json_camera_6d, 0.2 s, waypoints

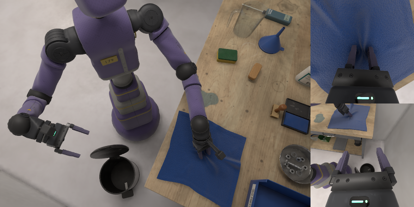R -243 130 610, 86 38 32, -20 86 -47, 68. L 206 211 781, 25 76 60, -90 42 -15, 27. Camera 1723, -1 -36 -93
{"right": {"position": [-0.243, 0.130, 0.610], "rotation": [0.459, -0.344, -0.819, -0.204, 0.857, -0.474], "gripper": 0.068}, "left": {"position": [0.206, 0.211, 0.781], "rotation": [0.365, 0.498, -0.787, -0.896, 0.418, -0.150], "gripper": 0.027}}

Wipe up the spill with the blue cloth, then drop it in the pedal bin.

{"right": {"position": [-0.243, 0.130, 0.610], "rotation": [0.459, -0.345, -0.819, -0.204, 0.856, -0.475], "gripper": 0.068}, "left": {"position": [0.207, 0.209, 0.782], "rotation": [0.369, 0.500, -0.783, -0.896, 0.416, -0.157], "gripper": 0.018}}
